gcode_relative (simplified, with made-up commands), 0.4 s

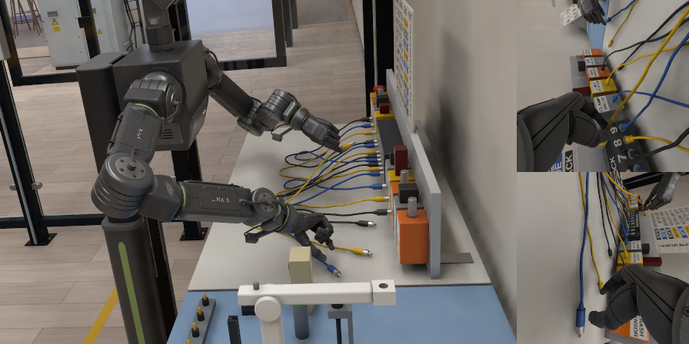R 442 -312 40, 60 -23 -77, 40 92 3, 19, tips 12 17 105, 12 61 105, 6 37 63, -8 34 56, -18 33 50. L 476 70 137, 69 30 -66, -43 90 -3, 0, tips 11 -33 105, 13 -48 106, 6 -37 54, -8 -36 49, -18 -34 44. Base. Camera 489 -1490 721, -14 92 -38, 99 11 -10

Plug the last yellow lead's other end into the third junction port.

T1 G91 G1 X36.7 Y44.6 Z2.4 A0.0 B0.1 C5.7 S19.1
